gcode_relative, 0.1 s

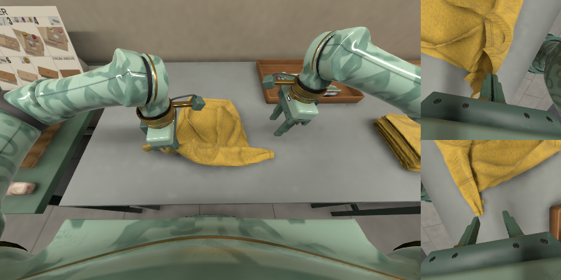R 424 -204 921, 0 9 -100, 100 0 0, 51. L 355 102 920, -1 -3 -100, -100 -9 1, 2. Base. Head 0 60. Camera 168 0 1273, 50 0 -87, 0 -100 0

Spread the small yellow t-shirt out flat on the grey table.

T2 G91 G1 X3.4 Y-2.1 Z13.5 A-1.0 B-0.1 C-0.5 S2.6
